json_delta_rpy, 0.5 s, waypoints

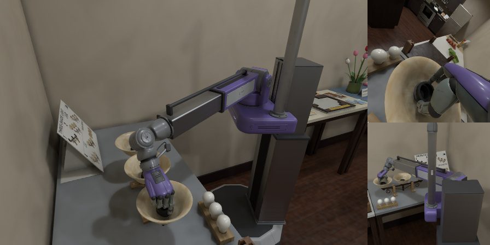R 490 638 154, 0 0 -100, -55 83 0, 25, tips 16 15 122, 15 76 123, 7 32 70, -8 29 64, -17 31 56. Base. Camera 447 1177 726, -2 -90 -44, -100 2 1

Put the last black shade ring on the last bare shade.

{"arm": {"position": {"x": -0.2, "y": -0.3, "z": -7.0}, "grip": 0.10, "thumb": {"thumb_x": 1.5, "thumb_y": 19.1, "thumb_z": -4.1}, "index": {"index_x": 2.1, "index_y": -19.5, "index_z": -2.7}, "middle": {"middle_x": 0.0, "middle_y": 0.3, "middle_z": 0.5}, "ring": {"ring_x": 0.4, "ring_y": 0.5, "ring_z": -0.7}, "little": {"little_x": 1.4, "little_y": 0.0, "little_z": 0.5}}, "base": {"forward": 0.1, "left": 0.0, "turn_left": 0.0}}
